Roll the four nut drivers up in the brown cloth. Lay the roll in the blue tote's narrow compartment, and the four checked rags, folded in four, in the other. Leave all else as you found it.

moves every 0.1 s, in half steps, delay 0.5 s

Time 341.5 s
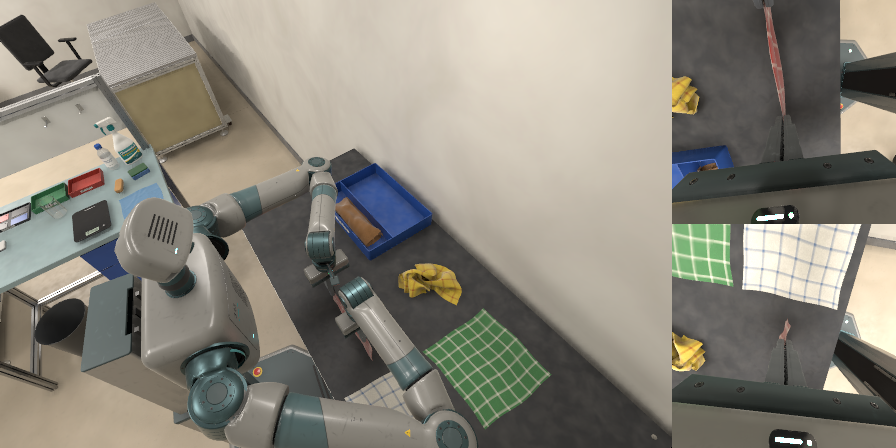C549 R488754352500600499414499449002e524694276 L464754392500600500414500449002e455696475

R527528516490500515500 L527528516490500515500
R527526516491500517500 L527528516490500515500
R527526516491500517500 L527528516490500515500
R527526516491500514500 L527528516491500514500
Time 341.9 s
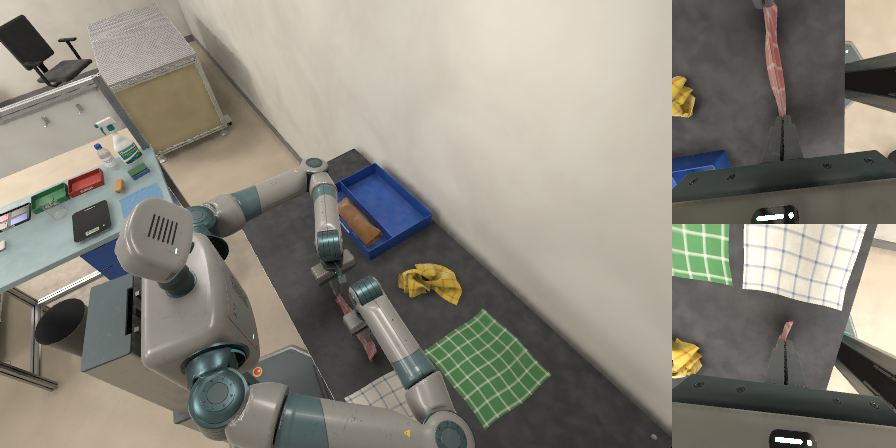C549 R491759354494600496414493449002e523696277 L468759394494600496414493449002e451699478

R527528516491500514500 L527528516491500514500
R528528514493500513500 L527526516491498514500
R527528516493500513500 L527526516491498514500
R527526516493500513500 L528526517491500514500
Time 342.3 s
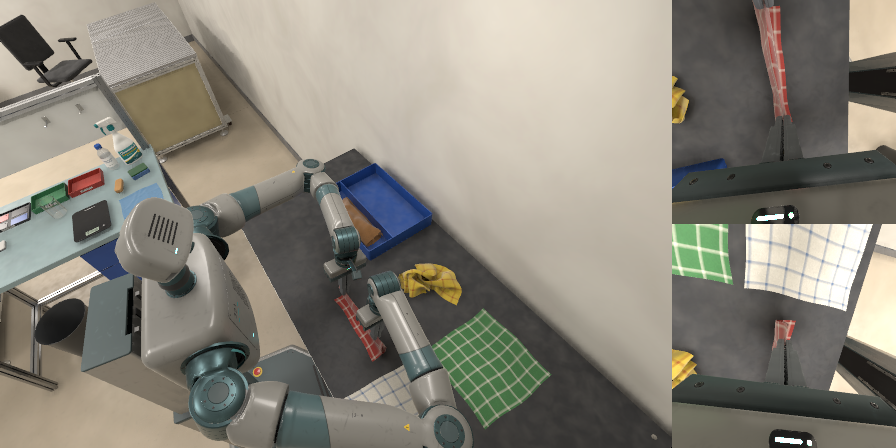C549 R496764357484598491415481450002e523699280 L473764397484598490415482450002e448702480

R527526516491500514500 L527526516491500514500
R527524516491500514500 L527524516493500513500
R525524514491500514500 L525524514493500513500
R522522512493500513500 L522522514493500513500
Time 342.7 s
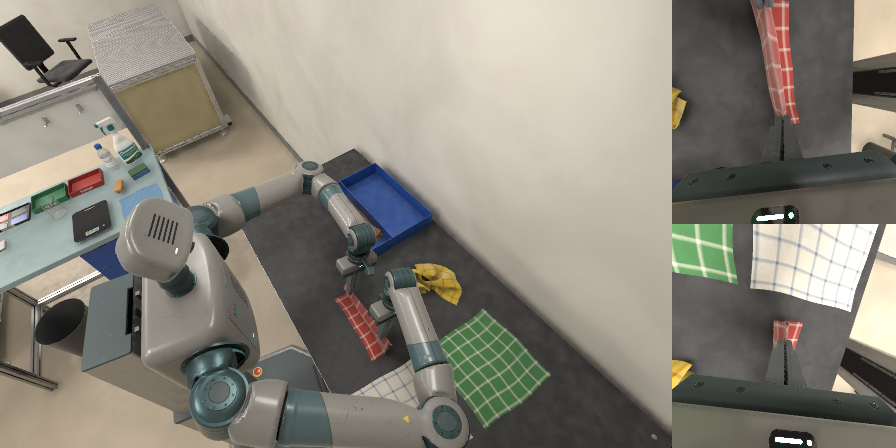C549 R501769360475596486418471451002e523701285 L478769400475596485418471451002e447705480

R521520510493500513500 L520520512491500514500
R520520512493500513500 L520520512491500514500
R521518513491500511500 L520518512493500513500
R521518513491500511500 L521518513493500513500
